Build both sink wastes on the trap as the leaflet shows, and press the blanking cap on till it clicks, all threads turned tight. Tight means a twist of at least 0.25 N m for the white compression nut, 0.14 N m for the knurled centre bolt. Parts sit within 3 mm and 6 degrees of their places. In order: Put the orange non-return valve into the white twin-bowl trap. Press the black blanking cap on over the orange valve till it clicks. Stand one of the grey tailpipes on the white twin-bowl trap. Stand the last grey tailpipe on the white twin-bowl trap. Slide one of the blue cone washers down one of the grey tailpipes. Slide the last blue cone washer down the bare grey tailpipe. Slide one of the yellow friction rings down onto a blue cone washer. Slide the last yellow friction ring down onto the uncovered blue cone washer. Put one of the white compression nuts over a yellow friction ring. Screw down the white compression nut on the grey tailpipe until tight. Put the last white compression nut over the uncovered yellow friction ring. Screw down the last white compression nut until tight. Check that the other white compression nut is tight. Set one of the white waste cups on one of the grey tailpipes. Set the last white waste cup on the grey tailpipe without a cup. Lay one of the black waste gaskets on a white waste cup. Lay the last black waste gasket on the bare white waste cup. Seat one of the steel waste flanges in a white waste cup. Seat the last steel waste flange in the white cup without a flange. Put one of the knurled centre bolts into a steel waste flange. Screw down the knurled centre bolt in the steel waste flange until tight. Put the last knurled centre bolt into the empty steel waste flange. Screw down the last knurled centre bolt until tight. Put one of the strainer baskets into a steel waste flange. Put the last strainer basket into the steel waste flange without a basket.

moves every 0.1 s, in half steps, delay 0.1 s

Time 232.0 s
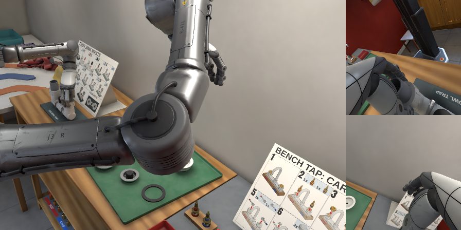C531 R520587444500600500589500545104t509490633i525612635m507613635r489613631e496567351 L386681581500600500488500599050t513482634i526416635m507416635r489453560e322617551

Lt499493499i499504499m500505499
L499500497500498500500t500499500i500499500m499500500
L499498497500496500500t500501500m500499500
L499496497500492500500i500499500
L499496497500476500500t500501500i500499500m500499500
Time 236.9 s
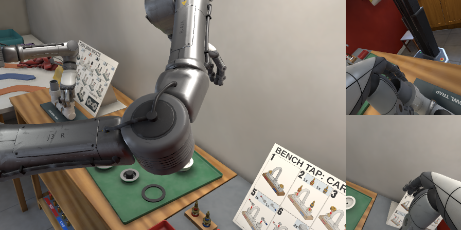C531 R520586444500600500589500545104t509490633i525612635m507613635r489613631e496567350 L386681581500600500488500599049t513482634i526417635m506417635r489453560e322617551

Lt499487498e509520496
Lt499487498e513540489
Lt499488498e515550485
Lt499488498e516540488
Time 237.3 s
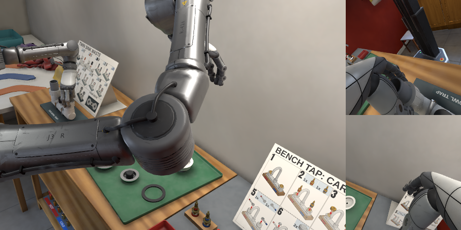C531 R520587444500600500589500545104t509490633i525612635m507613635r489613631e496567350 L386681581500600500488500599049t513482634i526417635m506417635r489453560e323620550

Lt499488498
Lt499487498
Lt498487498
Lt498488498
Lt498488498
Lt499494499i499505499m500504499
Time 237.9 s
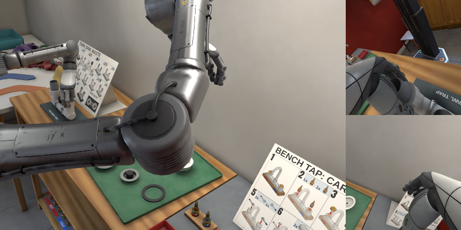C531 R520587444500600500589500545104t509490633i525612635m507613635r489613631e496567350 L386681581500600500488500599049t513482634i526417635m506417635r489453560e324625548

Lt500499500i500500501m500501500e504490505
L498496499500496500500t500501500i500499500m500499500
L498496499500490500500e497484505
L498496499500474500500t500501500i500500499m500499500e482476504
